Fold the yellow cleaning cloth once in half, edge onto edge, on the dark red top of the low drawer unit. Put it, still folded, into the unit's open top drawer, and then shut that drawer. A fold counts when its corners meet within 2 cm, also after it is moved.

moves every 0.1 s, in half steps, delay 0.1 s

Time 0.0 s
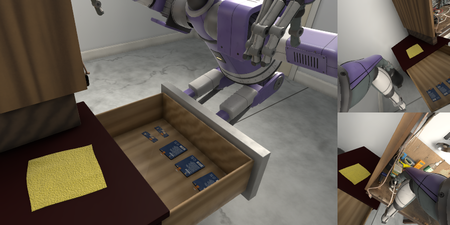C536 R440538405500600500418500443096t515488623i521606624m504606625r487607622e433521482 L539535349500600500582500557096t515512623i521394624m504394625r487393622e598549363

hold
Lm500502500
Li498500500m500519499r500511501
Li496500500m500544485r500542494
Li495500500m502554462r502563467
Lm502539457r503549448
Li498500500m502516471r502521457
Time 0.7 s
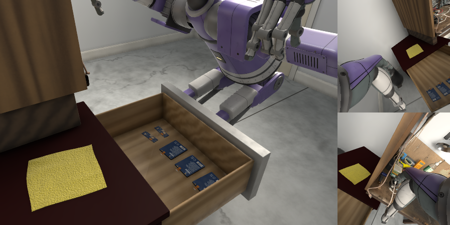C536 R440538405500600500418500443096t515488623i521606624m504606625r487607622e433521482 L539535349500600500582500557079t515512623i517394624m504441607r488440612e598549363

Lr501502478
Lm500501494r500499492
Li500501500m500500495
L492506500t500494502i500506502
L479514499500502500500t500489501i500511501
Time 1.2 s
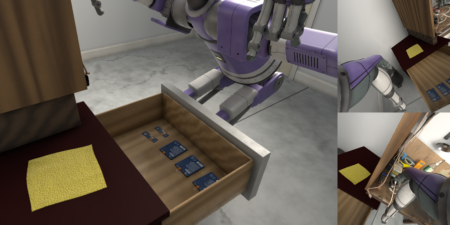C536 R440538405500600500418500443096t515488623i521606624m504606625r487607622e433521482 L539535349500600500582500557071t515512623i515395624m506457576r490460566e598549363

L458524497501504499500t500489501i500515501
L438536498501504499500t500489500i500511500
L425544499500504500500t500489500i500510500
L415550498500506500500t500489500i500511500
L412552498500506500500t500489500i500511500
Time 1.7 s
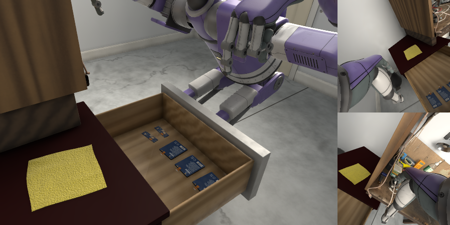C536 R440538405500600500418500443096t515488623i521606624m504606625r487607622e433521482 L526543348501600501584499555046t515496625i515413626m506456574r490460566e597548362

L409554498500506500500t500490500i500511500
L409554498500508500500t500490500i500512500
L409552498500508500500t500491500i500506500
L409552498500506500500
L411552496500506500500t501491498i501512497m500500499r500500499
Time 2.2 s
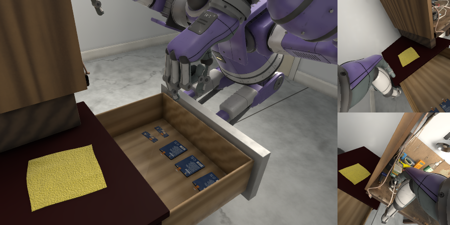C536 R440538405500600500418500443096t515488623i521606624m504606625r487607622e433521482 L501557347503600501587497549021t515480625i516431626m506457574r490460566e590538360

L411552496501506501500t500499500i500502500m500500501r500501500
L411552496501506501500t500497499i500503499m500500501r500500501e432470486
L412554498500506500500t500487497i501510497m500500498r500500498
L415556498500506500500t499499500i499498500m500499500r500499500
L421556498m500500501r500500501
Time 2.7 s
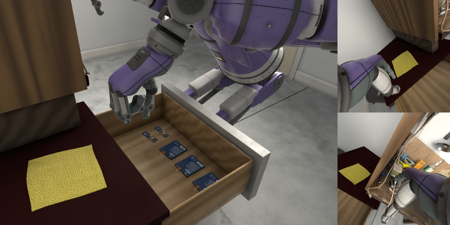C536 R440538405500600500418500443096t515488623i521606624m504606625r487607622e433521482 L478572346505600502590495544008t516470623i516439624m506457574r490460566e572528357

L429560498500504503500m500500501
L438564498t500503501
L448564496499502501500
L459556499
L473544499
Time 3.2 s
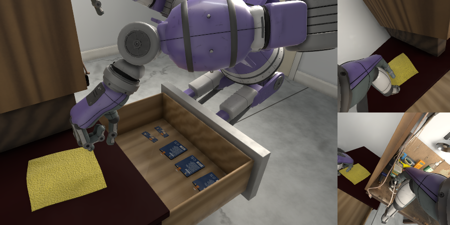C536 R440538405500600500418500443096t515488623i521606624m504606625r487607622e433521482 L461586346505600502591494541013t515474624i515434625m506456574r490460566e554527355

L486526500
L494510500
L499502499500500500500
hold
hold
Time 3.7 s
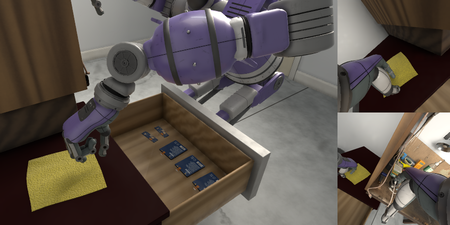C536 R440538405500600500418500443096t515488623i521606624m504606625r487607622e433521482 L456595346505600502591495541014t515474625i515434625m506456574r490460566e549528355

L501508501
L504520501
L506530500
L503530500
L501522501
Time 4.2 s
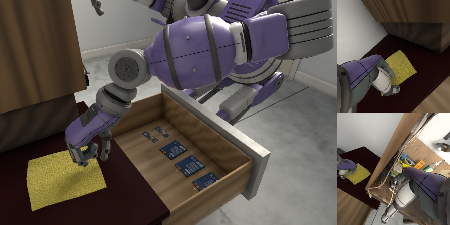C536 R440538405500600500418500443096t515488623i521606624m504606625r487607622e433521482 L456599346505600502591495541014t515474625i515434625m506456574r490460566e549529354

hold
Li500498501
hold
Li500497502
L509508506501496499500
L518502513503494497500i500496501
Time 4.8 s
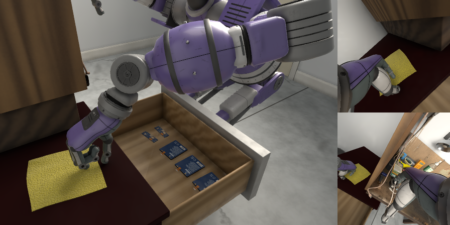C536 R440538405500600500418500443096t515488623i521606624m504606625r487607622e433521482 L456600346504600501591496541013t515474625i515435625m506456574r490460566e549530354

L531502522503490497500
L544504532500486497500e537504497
L547506532496486504500e547512495
L541508527490488516500i500501500
L531510522486492523500i500502500
